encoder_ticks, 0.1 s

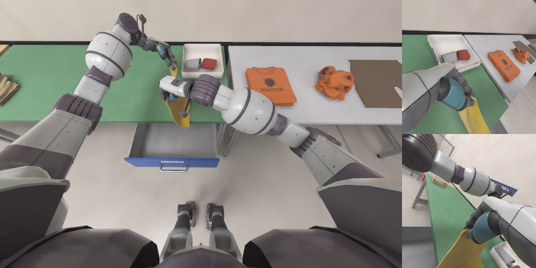R joints 50 29 -61 123 26 -53 28, 548 154 1024, 26 34 -90, 56 71 43, 0, tips 20 52 153, 30 64 155, 5 56 152. L joints 63 28 -35 63 85 -86 17, 782 150 1017, -56 -56 -61, -83 38 41, 0, tips 21 -47 154, 30 -62 155, 6 -61 153. Torso joints 554. Base. Head 0 63. Camera 111 0 1514, 45 0 -89, 0 -100 0
2613,2377,1355,3444,2343,1442,2362,0,20,52,153,30,64,155,5,56,152,2765,2365,1646,2761,3016,1073,2246,0,21,-47,154,30,-62,155,6,-61,153,554,0,0,2048,2049,2764

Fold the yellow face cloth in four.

2603,2351,1343,3422,2315,1448,2365,0,25,84,138,28,39,144,7,51,148,2760,2373,1649,2740,3021,1071,2217,0,26,-84,138,28,-38,143,7,-52,149,554,0,0,2048,2048,2764
